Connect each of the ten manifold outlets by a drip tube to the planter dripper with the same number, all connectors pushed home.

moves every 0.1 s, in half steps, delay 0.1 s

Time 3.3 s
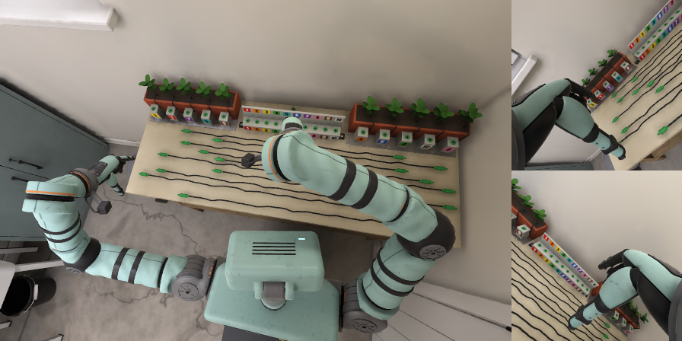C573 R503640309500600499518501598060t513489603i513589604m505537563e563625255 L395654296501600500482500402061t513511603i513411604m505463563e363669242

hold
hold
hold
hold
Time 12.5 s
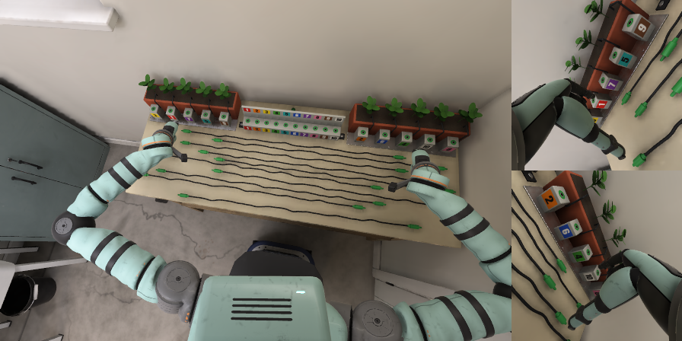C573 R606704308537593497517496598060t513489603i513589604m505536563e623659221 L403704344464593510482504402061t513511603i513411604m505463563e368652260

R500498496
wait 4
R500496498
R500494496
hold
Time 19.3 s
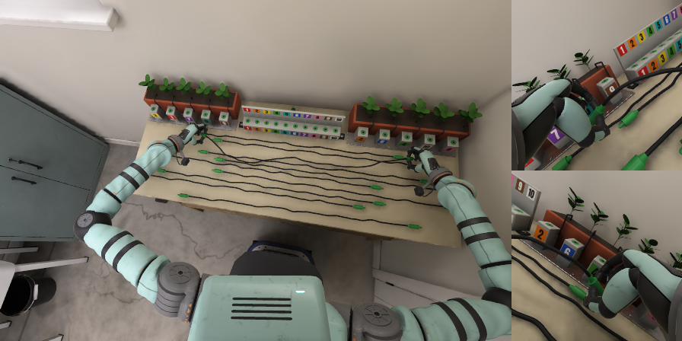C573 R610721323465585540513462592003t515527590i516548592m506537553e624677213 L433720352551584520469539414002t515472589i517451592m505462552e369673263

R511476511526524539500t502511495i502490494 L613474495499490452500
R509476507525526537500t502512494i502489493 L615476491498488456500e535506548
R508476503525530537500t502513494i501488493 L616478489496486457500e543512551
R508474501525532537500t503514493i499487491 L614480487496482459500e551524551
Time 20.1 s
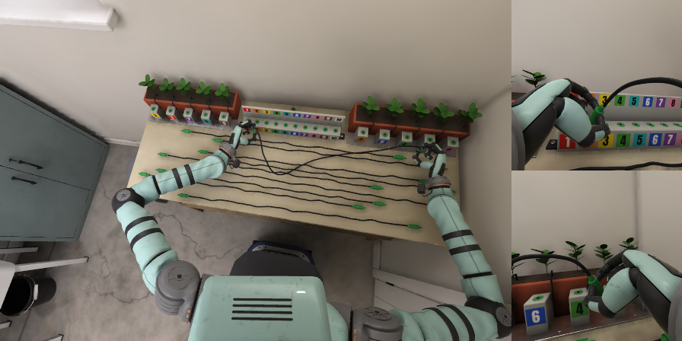C573 R614710327457542580568456559002t515527590i515548592m506537553e622688207 L482710349585542532514541410002t515472589i517451592m505462552e386681281

R503476490519538530500t501509496i502491495 L604482480491472467500
R501478488517540530500t501510495i501490494 L598484480491468469500
R501480488513542529500t502512494i502489493 L592486481491466473500
R501482488509542529500t502513494i503488493 L584490484488464475500
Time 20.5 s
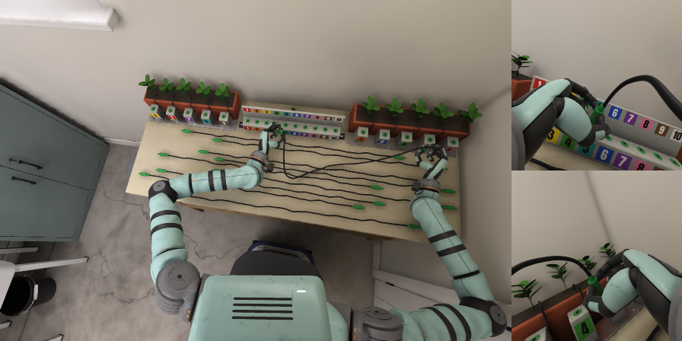C573 R616705325478520596592471527003t515527590i515548592m506537553e620693208 L508707345583523551545527415002t516472589i517451592m505462552e414698290

R499484490507544527500t502514493i503487492 L578494486486462477500
R499488492503546526500 L566498486484462482500e625518496
R498494496498544524500 L551500491481460486500e615502493
R496498500492540519500 L535504495481462492500
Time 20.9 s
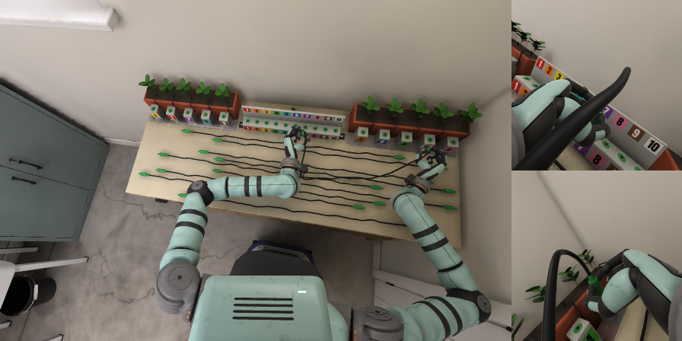C573 R617703323507515599599491494002t515527590i515548592m506537553e616699215 L524706343569518570570509429002t516472589i517451591m505462552e441703289

R494504503488536517500 L522508498482468496500
R494504503489526513500 L510506501486476499500
R496502502491518509500 L504504500490484499500
R498498500496510504500t501510496i502490495 L500500498494492499500
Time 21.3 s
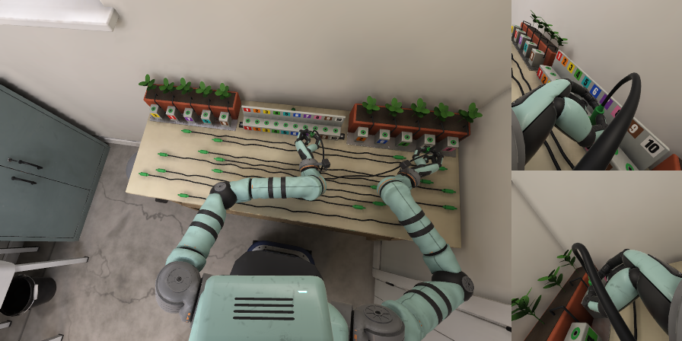C573 R617705324527525593596501471002t515527590i515548592m506537553e612702225 L529708344553525581584499445002t516472589i517451591m505462552e454701287

Rt500506498i501494497
hold
hold
hold
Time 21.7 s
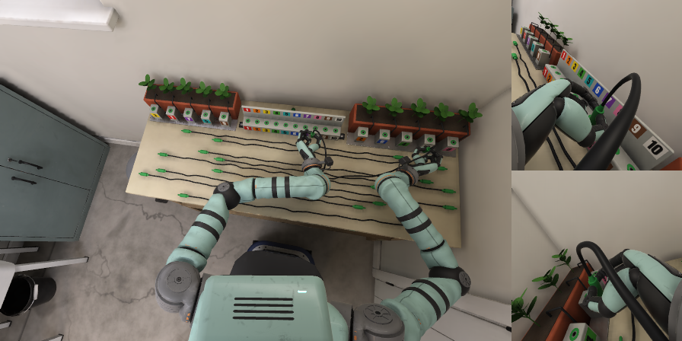C573 R617705324530526592595502469003t515527590i515548592m506537553e612702226 L529709344551526582585498447002t516472589i517451591m505462552e454701287

hold
hold
L496496498
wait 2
L496498500 B501499500
B506492500
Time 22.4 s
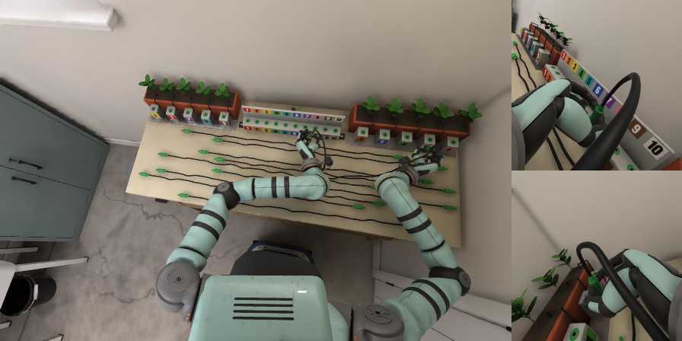C573 R617705324530526592595502469003t515527590i515548592m506537553e612702226 L529709344551526582585498447002t516472589i517451591m505462552e454701287

R498496500 B514480500
L506500501 B520470500
B522468501
B518475501
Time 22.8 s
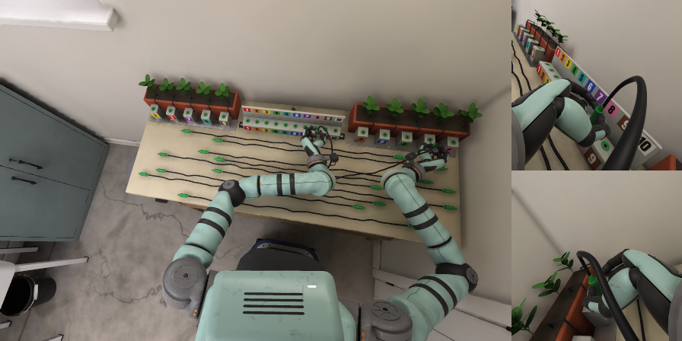C573 R627704329530526592595502469003t515527591i515548592m506537553e624702232 L538709349551526582585498447002t516472589i517451591m505462552e467701293

B509487500
hold
R481482490 L481488488 B500500500
R494494495 B497504500
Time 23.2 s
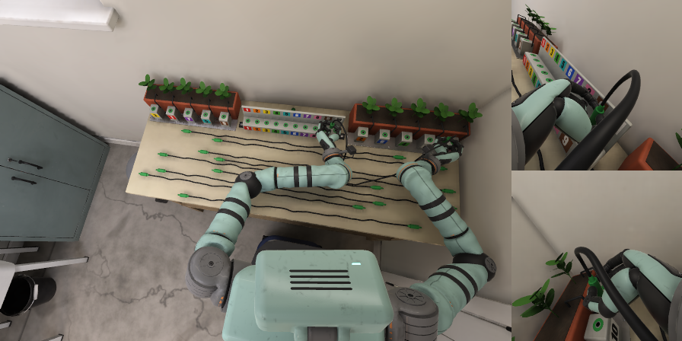C573 R633704332530526592595502469003t515527591i515548592m506537553e628702233 L544709351551526582585498447002t516472589i517451591m505462552e469701295

B493509500
hold
hold
hold
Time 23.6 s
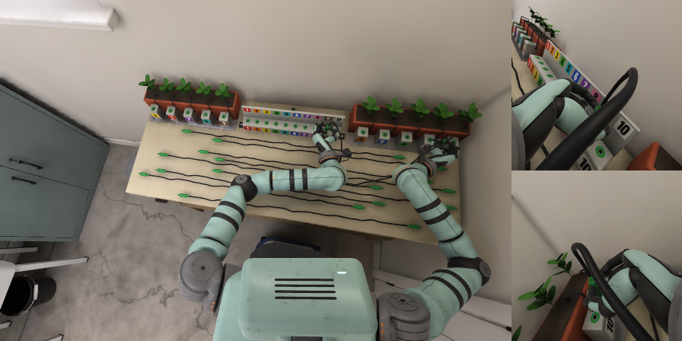C573 R631705330530526592595502469003t515527591i515548592m506537553e626702232 L542709350551526582585498447002t516472589i517451591m505462552e468701293

Lt503489496i501513492
hold
hold
hold
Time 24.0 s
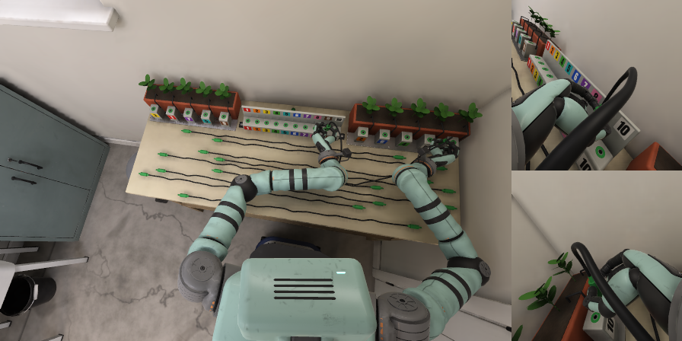C573 R631705331530526592595502469003t515527591i515548592m506537553e626702232 L543709350551527582585498447002t517472590i517452591m505462552e468701293

hold
hold
hold
hold
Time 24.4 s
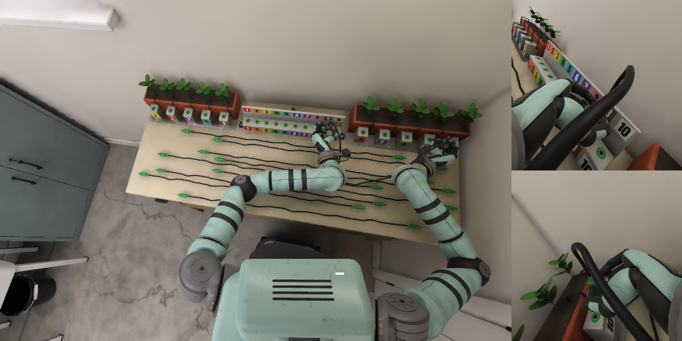C573 R631705331530526592595502469003t515527591i515548592m506537553e626702232 L542709350551526582585498447002t517473590i517452591m505462552e468701293

Lt501487494i501512492
hold
hold
hold
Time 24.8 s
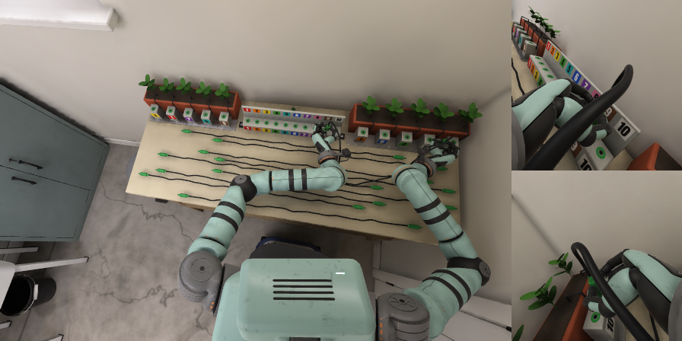C573 R631705331530526592595502469003t515527591i515548592m506537553e626702232 L542709350551526582585498447002t517472590i516452591m505462552e468701293

R498496500 L500496498
R495500512494500497500 L512500501502500498500
R490506523488500495500 L526502505504500496500
R489510527487500493500 L529506507504500496500
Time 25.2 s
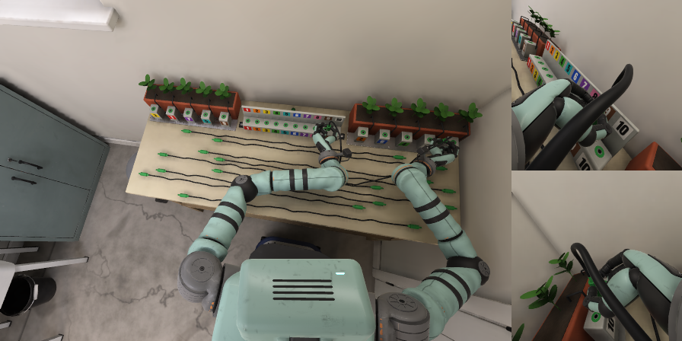C573 R631706333530528591595500469003t515527591i515548592m506537553e624702235 L544709350551525582585498447002t517472590i516452591m505462552e471701292

R489514525487500493500 L527506507504500496500
R492512517490500495500 L520504504504500496500
R493508509494500497500 L510502499
R496504502 L502500498
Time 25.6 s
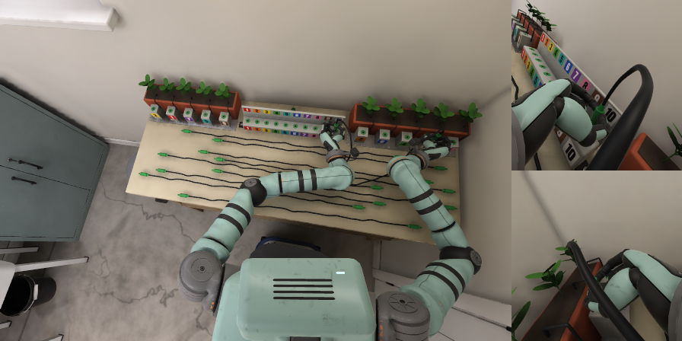C573 R629709337532534588595493469003t515527591i515548592m506537553e622703239 L550711352552522583585498447002t517472590i516452591m505462552e476701290

hold
hold
hold
R498498498 L500508500499498508500
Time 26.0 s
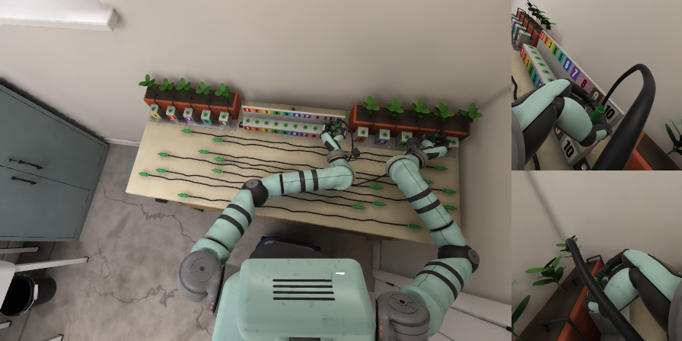C573 R629710338532535588595493469003t515527591i515548592m506537553e621703240 L551711352552521583585498447002t517472590i516452591m505462552e477701289

R498500498 L500520502497494514500
R498502498 L500516500497496510500
R498502498 L498508498500498504500
R496502498 L496506498500498502500
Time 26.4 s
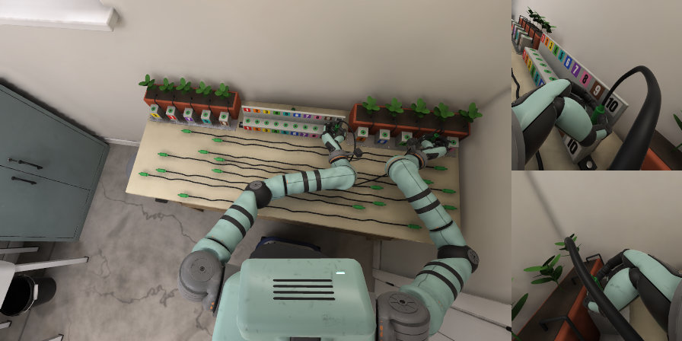C573 R629711338532535588595493469003t515527591i515548592m506537553e621703239 L551715353548526584586503449002t517472590i516452591m505462552e480701288

R496504498 L498506498500498504500
R498506500 L500506500499498508500e514488499
R498506500 L500506500497496510500e516482502
R498506500 L500506500497496508500
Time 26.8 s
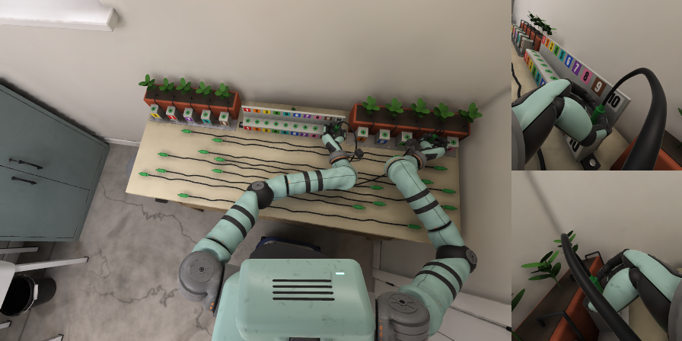C573 R629713338532535588595493469003t515527591i515548592m506537553e621704239 L551717353545529584587506451002t518472590i516452591m505462552e481701287

R498506500498500502500t500507497i502493496 L500506500497498506500t499488494i502511493e512490497
R498506500t500509496i502491495 L498508500e508490501
R498506500500500500500t500510495i502490494 Le504494502
Rt500512495i501489494 L498506500
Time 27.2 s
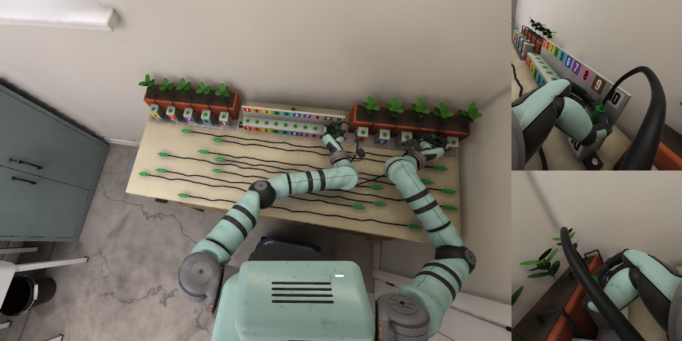C573 R629714338532535588595493469003t516527590i517548592m506537553e620705239 L551718353543531584587509452002t518472590i516452591m505462552e483697288

Rt500513494i501488492
Rt500514494i500487492
hold
hold
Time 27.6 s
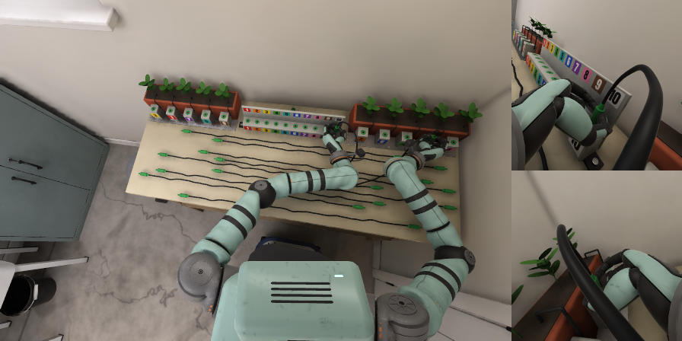C573 R629714338532535588595493469002t516527590i517548592m506537553e620705239 L551718353543532584587509452002t518472590i516452591m505462552e483697288

R500504500
R502504500500496500500
R504504502498486500500
R506504503498476500500
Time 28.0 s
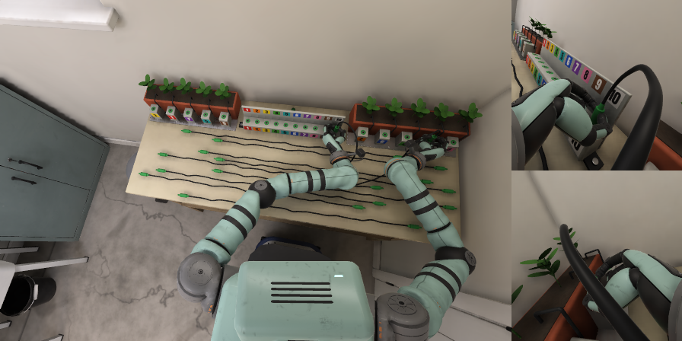C573 R629714338529535589596493471002t516527590i517548592m506537553e621705239 L551718353543532584587509452002t518472590i516452591m505462552e483697288

R506504501500470500500
R504504500500474500500
R502504500500484502500
R500504500
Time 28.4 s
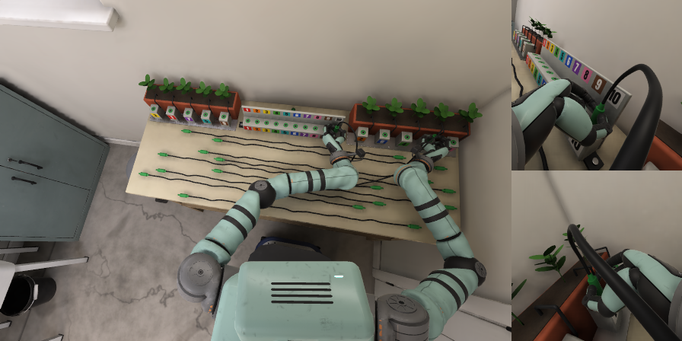C573 R629714338511536593599493491002t516527590i517548591m506537553e625704231 L551718353543532584587509452002t518472590i516452591m505462552e483697288

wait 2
Lt498488494
R500504500
R502506500
hold
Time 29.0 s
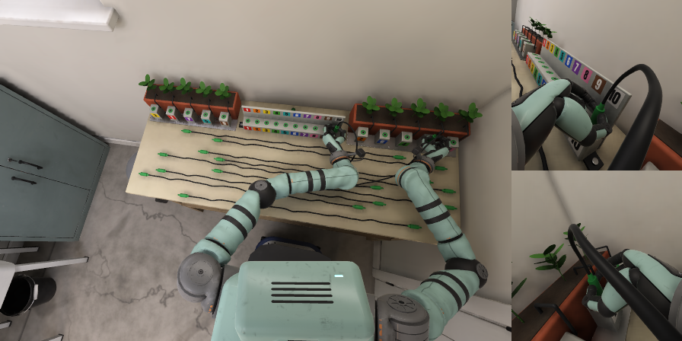C573 R629715338511536593599493491002t517527590i517548591m506537553e625704231 L551718353543532584587509452002t518472590i516452591m505462552e484697288

R500506500
hold
hold
R500500500t499510495i501490494 L498500498t498491496i502509495
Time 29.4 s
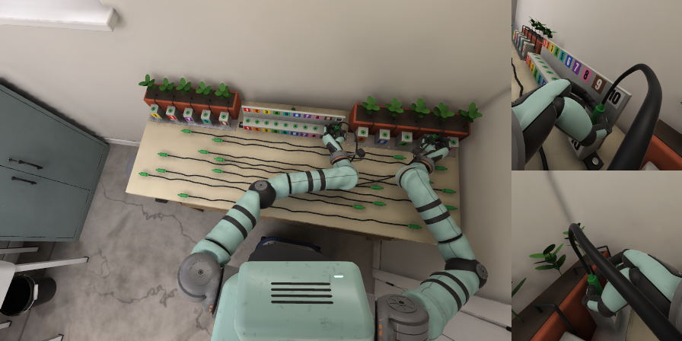C573 R629715338511536593599493491002t517528590i517548591m506537553e625704231 L551718353543532584587509452002t518472590i516452591m505462552e484697288

R498496498t500504498i500496498 L498498498t499497499i500503499e499490506
Rt500499500i500501500 L498498500t500501500i499500500
Rt500499500 Lt500501500i499499500
Rt500498500i500502500 L496498498t500502500i499498500
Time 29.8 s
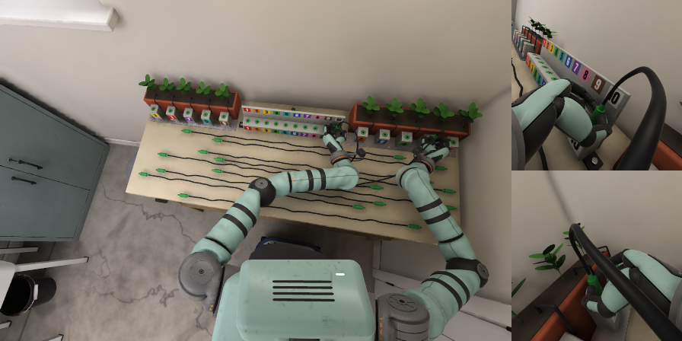C573 R629715338511536593599494491005t517526590i517549592m506537553e625703231 L552718353543532584587509452005t518474590i516450592m505462552e483696289

Rt499498500i500502500 Lt500502500
Rt499495501i500506500m500500501 Lt500504500i500496500
R496494498t498496500i499506500m500499505
R496494498t498498500i498504500m500500505 Lt499501500i500496500m500501502
R498496496t499503500i499500500m500500505 L496496496t498498500i499499500m500500505
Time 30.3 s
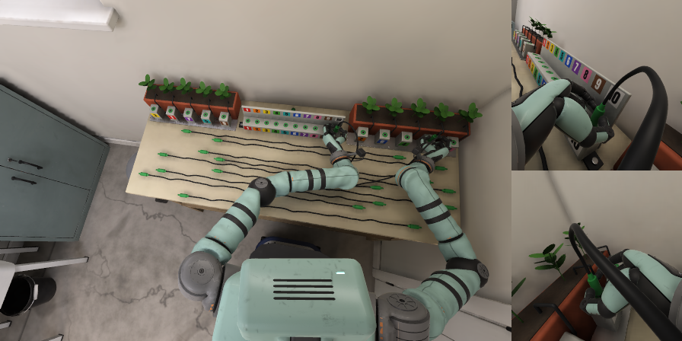C573 R629715338511536593599493491011t516522591i516554592m506537554e625703231 L552718353543532584587509452010t518477590i515447591m505462552e483696289

R497496490i499499500m500500505 L493496489m500500505
R495492487 L491494487t498498500m500500505
R497480494m500500503 L495482493m500500505
R498472500 L498474500m500501504
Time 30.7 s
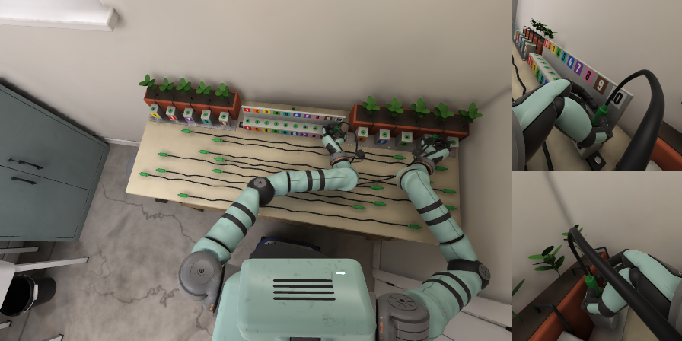C573 R629714337511536593599494491009t515524591i515555592m506537561e626702230 L551718352543532584587509452008t515476590i515446591m505463558e482695290

R498476504 L500478502
R498484504 L500486504
R500492504 L500494502m500500501
R500498504 L500496500
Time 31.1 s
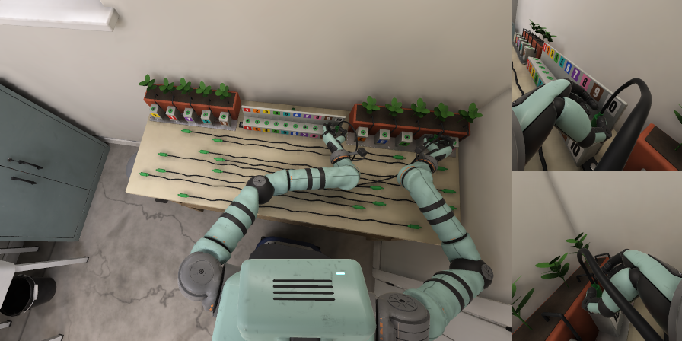C573 R629710338511536593599494491008t515525591i515555592m506537562e626701231 L551714352543532584587509452007t515475590i515446592m505464561e482694291

Re499496506
L498498500
hold
Ri500499500 Lt500497500i501504500
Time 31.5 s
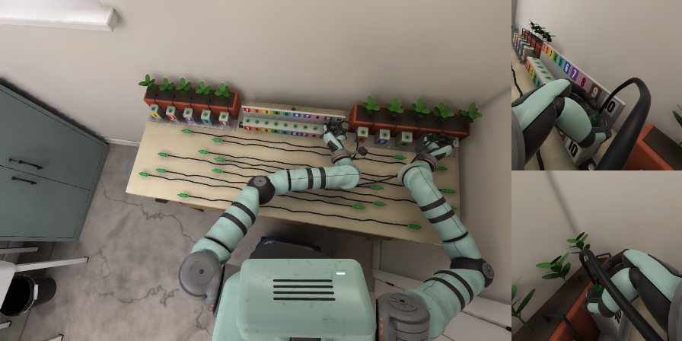C573 R629710338511536593599493491008t515525591i515555592m506537562e627700231 L552714353543532584587509452007t515475590i515446592m505464562e482694290

R496496498t500504498i501495498 L496496498t500496500i501505500
Rt500501500i500498500
Rt500505498i501495498m500500499 Li500505500
R498496498t499499501i499502501m499500500 Lt500501500i500505500
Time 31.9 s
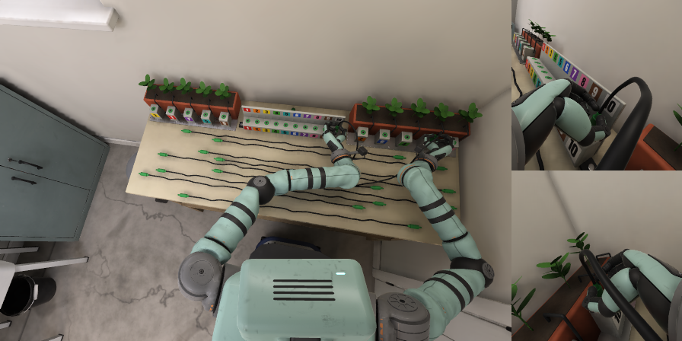C573 R629710338511536593599493491005t515527590i515552591m506537562e627700231 L551714353543532584587509452002t515472590i515450592m505464562e482694290

Ri500501501m500500501 Lt499503500i500505500
Rt500498501 Li501505500
Rt500499500i500501500 Lt500497499i500503498
Lt501490496i501507495m500500498
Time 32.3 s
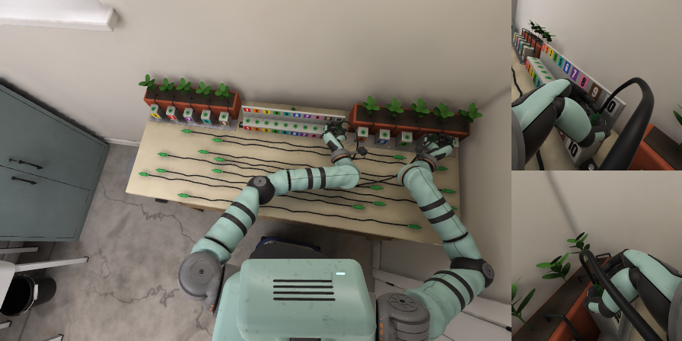C573 R629710338511536593599493491006t514526591i515552592m505537562e627700231 L551714353543532584587509452002t514474590i516455592m505464562e482694290

Lt502484493i502511491m500500497
Li503511493
Lm500500497
Li502512493
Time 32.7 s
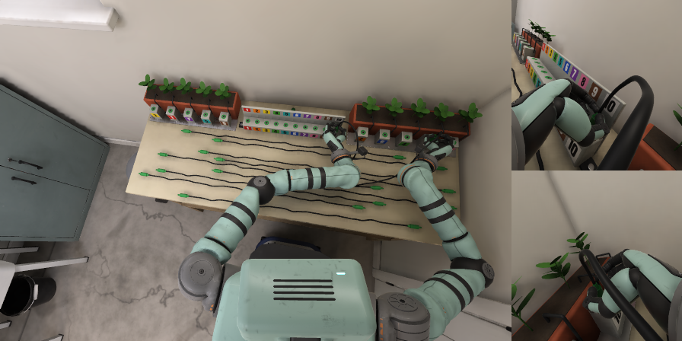C573 R629710338511536593599493491006t515526590i515553591m506537563e627700231 L552714353543532584587509452000t515470589i516456591m505463559e482694290

Lt502487493i503512492m500500497
Lt502486493
Li503513491m500500497
Lt502485492
Lm500500498
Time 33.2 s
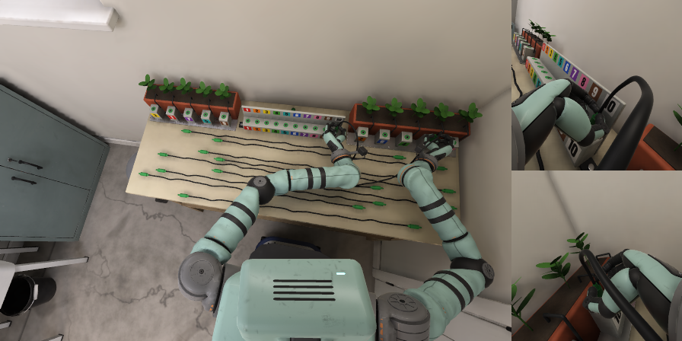C573 R629710338511536593599493491006t515526590i515553591m506537563e627700231 L551714353543532584587509452000t515470590i516456591m505463555e482694290

Lm500499498
L498500500
L498504502
R498496500 L496512502
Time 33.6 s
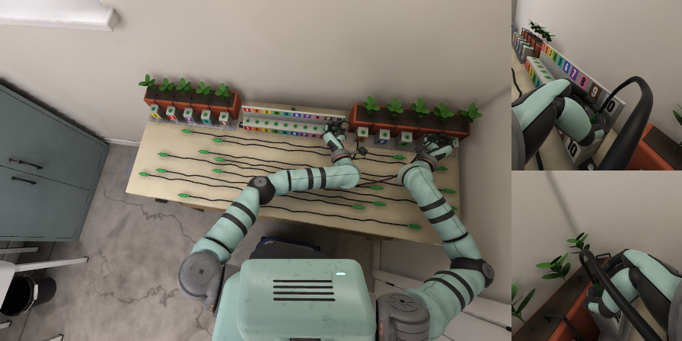C573 R629710338511536593599493491006t515526590i515553591m506537563e627700231 L552714353543531584587509452000t515470590i516456591m505462553e483694290

R498496502 L494518501
R500498504 L496524502e507504495
R499498506 L498526504e509502495
L495522506
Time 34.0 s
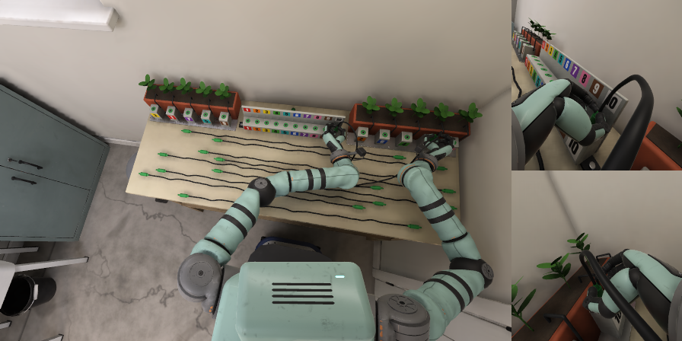C573 R629709338511536593599493491006t515526590i515553591m506537563e626701232 L551716353544531585587509452000t516470589i516456591m505462553e483694289

L495524506
L496524504
Rt500504500i500496500 L496520502t500486494i503513493
R500500502t500505500i500495500 L496510500t499492497i501506496m500500502
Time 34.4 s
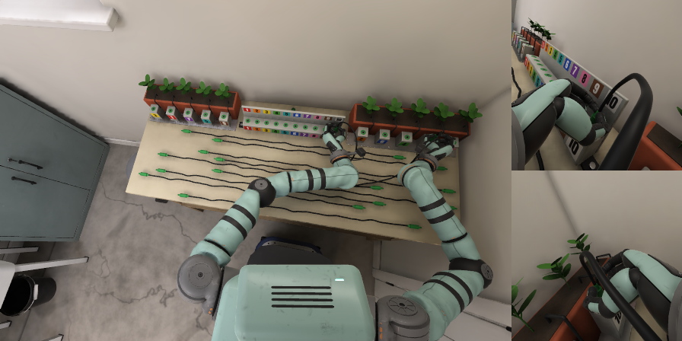C573 R629710338511536593599493491005t515527590i515552592m506537563e626701232 L551716353544531584587509452000t517470589i516456590m505462553e483695290

R498498500 L498500500t498501500i499495500m500501506
R498496498t500503500i501495500 L498496500t498507502i499489501m500500506
Rt500497500i501495500 L496494498t498508502i498489501m500500504
R496494496t500498500i500499500 L496492496t498508502i499491501m500500502
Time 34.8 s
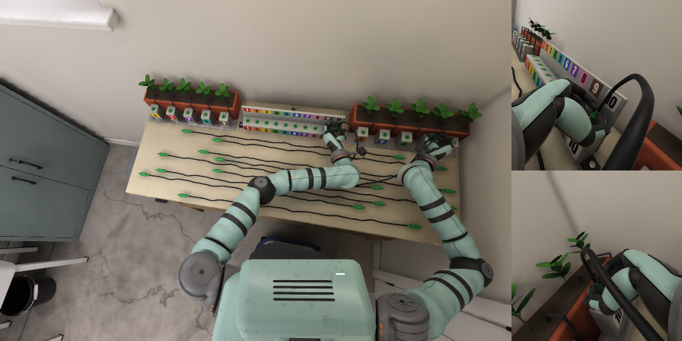C573 R629710339511536593599493491000t515530591i516547592m506537563e627701232 L552716354543532584587509452006t515474590i515447591m505463559e483694290

Rt501505497i501494496m500500498 L497492494i500497501m500501504
Rt501512494i502490493m500500497 Lt500501500
Lt500499500i500501500
R498500500t501507497i501495497m500500497 L496496498t500498500
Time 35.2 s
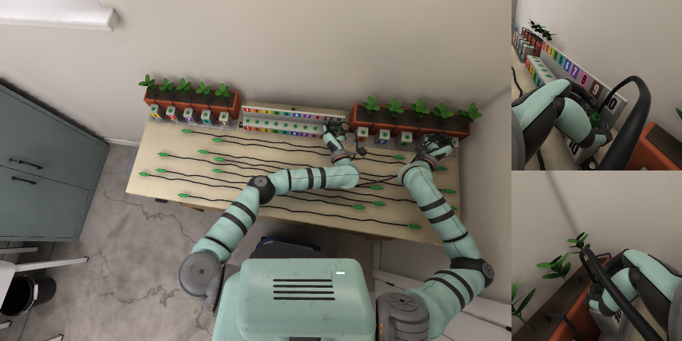C573 R629710338511536593599493491000t515531590i516545591m506537560e627700231 L551716353543532584587509452011t514478591i515444592m505464562e483694290

R498504502m500500497
R498512502 L496496500
R500522500t500508496i501493496m500500497 L498498502
R500528500t500510496i502491496 L500500504
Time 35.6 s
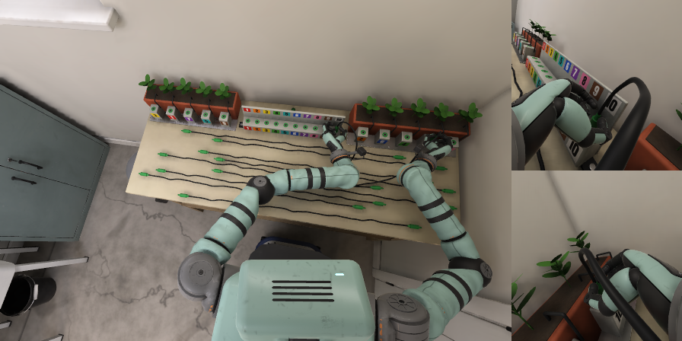C573 R629711339511535593599493491000t516531589i516545590m506537557e626702231 L551715353543532584587509452010t514477591i515445592m505464563e483694290

R502530502t500511495i502490495m500500497 L502500504
R504532504t500512494i502489494
R504526504t501514493i503487492m500500498
R502524500t500514493m500501498
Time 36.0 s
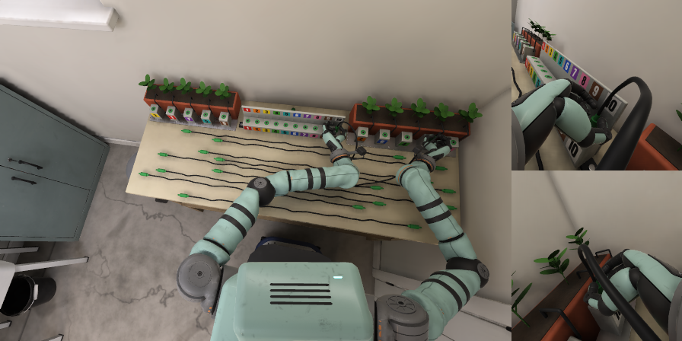C573 R629712339511535593599493491000t517531589i517545590m506537554e625703232 L551715353543531584587509452009t514477591i515445592m505464563e483694290

R500520498t500513494i502488494
R500508498t499507497i501494497m500500502 L502500500
R498498498t498498500i499504500m500498506 L500498496
R498494498t498492502i499510502m499500507
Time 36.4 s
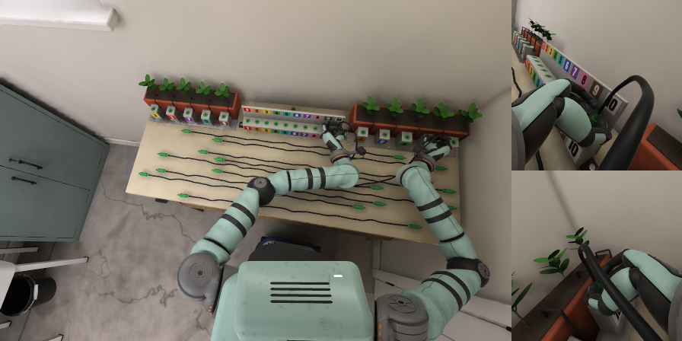C573 R629712339511536593599493491000t517531589i516545590m506537554e626702232 L551716354543532584587509452009t514477591i515445592m505464563e483694290

R498492498t498492502i498510502m500500505 L498494496502500500500
R496490496t498492502m500500505
R495490493t499497501
Rm500500502
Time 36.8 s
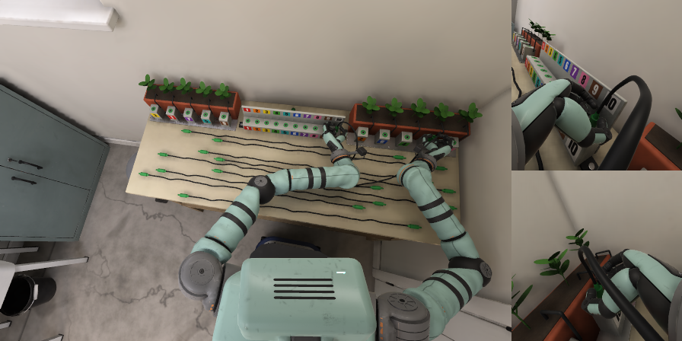C573 R629711338511536593599493491011t514522591i514556592m506536562e626701231 L551715353543531585587509452009t514477591i515445592m505464563e483694290

Rt500501500
Ri500499499
hold
R496496496500506498500i500500499 L497496494
R495494487500520498500 L491496485
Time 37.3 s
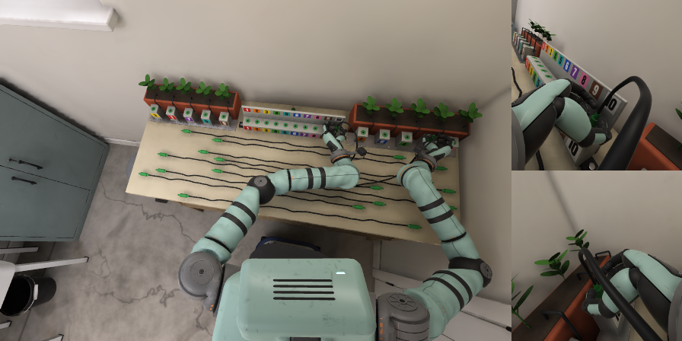C573 R629711338513536593599493489010t514523591i514555591m505537562e626702232 L551715353543531585587509452009t514477591i515445592m505464563e482694290

R492494477500530500500 L486496479
R491494465500536500500i500500501 L481494470e483494512
R492494463500532500500 L481494466e485490513
R494496477500518500500 L488496479
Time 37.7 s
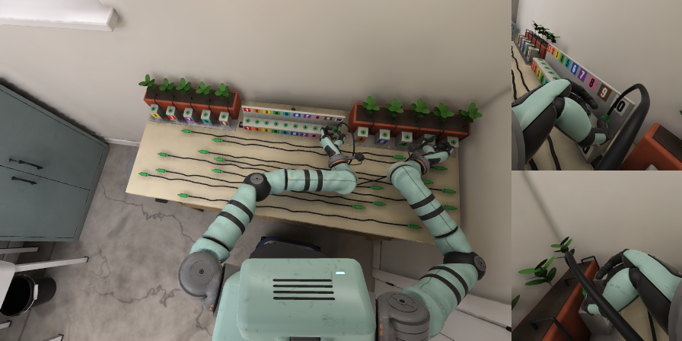C573 R629711332534536587594493467010t514523591i514556592m505537563e624702236 L548715347543531584587509452009t514477591i515445592m505464563e478693293

hold
R498498498500502500500
hold
hold
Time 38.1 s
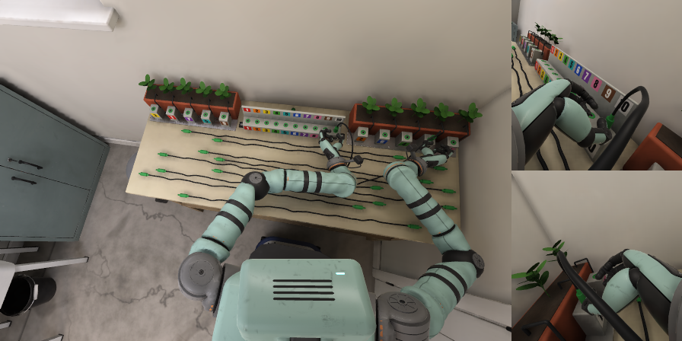C573 R629711331536536586593493464010t514523591i514556592m505537563e623702237 L548715347543531585587509452009t514477591i515445592m505464563e478693293

R498496498
R502496498 B500502500
R506496497 B500504500
R509494495 B500506500
R513494495 B500509500
